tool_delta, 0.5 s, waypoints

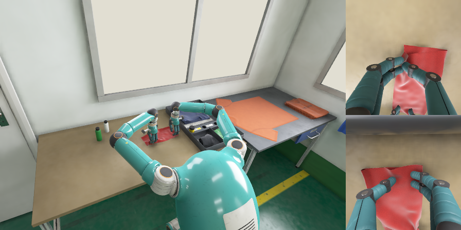R 78 910 1129, 0 100 -1, 52 0 -85, 30, tips 0 -24 146, 12 23 146, -12 23 147. L -77 893 994, 0 100 0, -61 0 79, 0, tips 0 5 142, 12 -7 145, -12 -6 145. Base. Camera 1727, 5 55 83, 100 -8 0

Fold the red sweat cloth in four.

R500500505500500500501t500501500i500500501m500501500 L510503500500500502501t500498500i500503499m500502499 B500500500
